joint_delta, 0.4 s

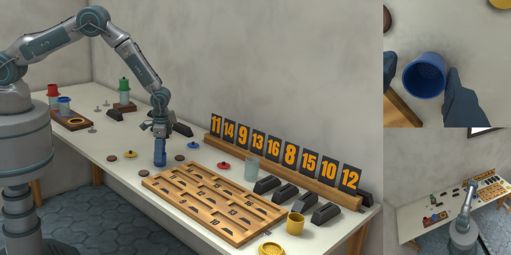R joints 40 56 88 0 35 0, 502 -395 33, 1 0 -100, 64 76 0, 69. Torso joints 246. Base. Camera -262 -1631 740, 55 75 -37, 81 -58 3

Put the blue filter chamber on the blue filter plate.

R500500499500501500480 B500500500
